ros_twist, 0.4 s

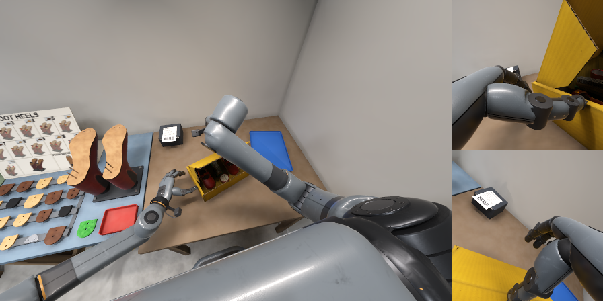R 510 -97 262, 3 0 -100, 100 3 3, 83, tips 17 -3 123, 28 96 125, 6 97 124, -17 97 121. L 477 73 53, 38 -49 -78, -90 0 -44, 60, tips 87 -9 101, 27 -86 125, 6 -86 124, -16 -86 121. Base. Head -17 52. Camera 122 -22 683, 59 -18 -78, -30 -95 0

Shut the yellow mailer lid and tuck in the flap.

right_twist: {linear: {x: 0.000, y: 0.000, z: 0.000}, angular: {x: 0.00, y: 0.00, z: 0.00}}
right_gripper: {position: 0.083}
right_thumb: {thumb_x: 0.000, thumb_y: 0.000, thumb_z: 0.000}
right_index: {index_x: 0.000, index_y: 0.000, index_z: 0.000}
right_middle: {middle_x: 0.000, middle_y: 0.000, middle_z: 0.000}
right_ring: {ring_x: 0.000, ring_y: 0.000, ring_z: 0.000}
left_twist: {linear: {x: 0.002, y: -0.049, z: 0.053}, angular: {x: -0.01, y: -0.02, z: 0.10}}
left_gripper: {position: 0.060}
left_thumb: {thumb_x: -0.002, thumb_y: 0.001, thumb_z: 0.003}
left_index: {index_x: 0.000, index_y: 0.000, index_z: 0.000}
left_middle: {middle_x: 0.000, middle_y: 0.000, middle_z: 0.000}
left_ring: {ring_x: 0.000, ring_y: 0.000, ring_z: 0.000}
cmd_vel: {linear: {x: 0.000, y: 0.000}, angular: {z: 0.000}}
head: {pan: 0.00, tilt: 0.00}
